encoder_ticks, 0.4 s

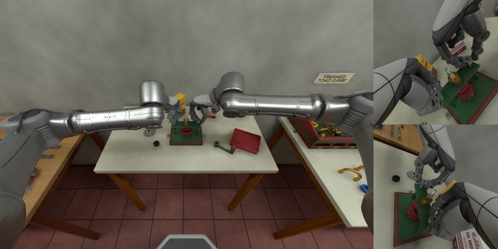R joints 69 53 -73 119 59 -53 35, 612 -54 879, 1 0 -100, 62 79 1, 14, tips 16 34 134, 26 65 135, 7 63 134, -11 45 62. L joints 61 45 -66 123 39 -81 71, 610 57 879, 0 0 -100, -95 31 0, 13, tips 16 -34 134, 26 -63 136, 6 -65 135, -11 -46 61. Torso joints 641. Base. Head 0 46. Camera 137 0 1341, 69 0 -72, 0 -100 0
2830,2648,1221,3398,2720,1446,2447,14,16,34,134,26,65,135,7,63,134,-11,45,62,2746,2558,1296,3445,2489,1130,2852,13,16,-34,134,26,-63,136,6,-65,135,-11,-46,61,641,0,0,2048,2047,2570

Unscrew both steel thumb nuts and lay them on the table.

2809,2680,1242,3411,2665,1400,2562,0,17,49,130,24,56,133,7,58,132,-11,46,60,2771,2609,1338,3391,2585,1206,2725,0,16,-50,128,24,-52,132,6,-58,132,-11,-45,61,641,0,0,2048,2048,2570
